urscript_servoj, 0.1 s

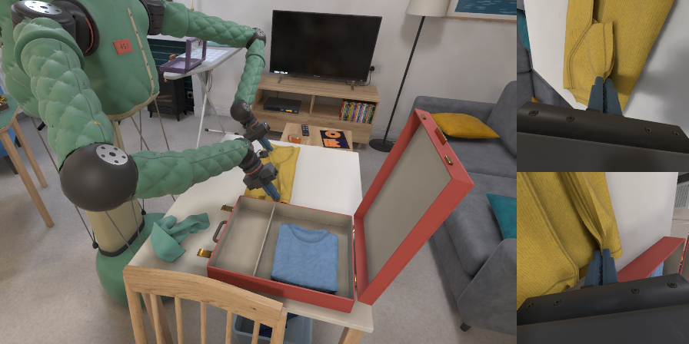R joints 70 44 -106 116 22 -69 4, 716 -141 25, 62 0 -79, 79 0 62, 3. L joints 72 49 -114 127 14 -72 11, 629 170 33, 64 -1 -76, -76 0 -64, 3. Torso joints 752. Base. Camera 815 -924 668, -17 81 -57, 97 23 3
servoj([1.2298, 0.7668, -1.8513, 2.0295, 0.3761, -1.1985, 0.0737]) # right
rq_move(249) # right
servoj([1.2642, 0.8554, -1.9840, 2.2132, 0.2368, -1.2525, 0.1991]) # left
rq_move(248) # left
set_torso([0.752])
set_base([0.000, 0.000, 0.0000])

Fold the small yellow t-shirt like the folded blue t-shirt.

servoj([1.1999, 0.7712, -1.8669, 2.0529, 0.2175, -1.2267, 0.1447]) # right
rq_move(247) # right
servoj([1.2391, 0.8524, -1.9904, 2.2181, 0.1436, -1.2829, 0.2277]) # left
